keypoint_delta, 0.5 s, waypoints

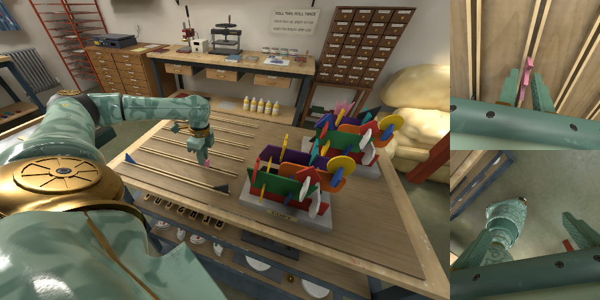R 413 229 -88, 0 100 0, 69 0 -72, 110. L -84 460 479, 0 100 0, 35 0 93, 21. Base. Head 46 41. Camera 522, 0 66 76, 100 0 0

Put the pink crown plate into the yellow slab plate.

R500500500 L501501499491500482506500522 B500500500 E499500
